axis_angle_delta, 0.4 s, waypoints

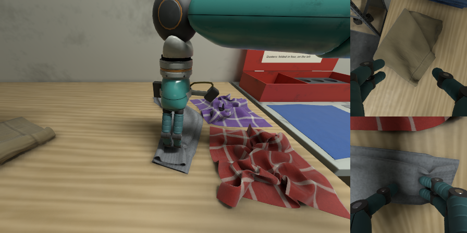R 439 -1 845, -1 1 -100, -99 17 1, 35, tips 0 -27 146, 12 26 147, -12 25 147. L 405 391 1044, -8 42 -91, 98 18 0, 79, tips 0 49 145, 12 -48 147, -12 -47 146. Base. Head 0 33. Camera 197 0 1056, 84 0 -54, 0 -100 0

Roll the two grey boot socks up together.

right position: -0.1 0.0 -0.2; rotation: 0.41 -0.43 0.81 0.1; gripper: 3.5; thumb: 0.0 0.0 0.0; index: 0.0 0.0 0.0; middle: 0.0 0.0 0.0
left position: 0.0 0.0 0.0; gripper: 8.0; thumb: 0.0 0.0 0.0; index: 0.0 0.0 0.0; middle: 0.0 0.0 0.0
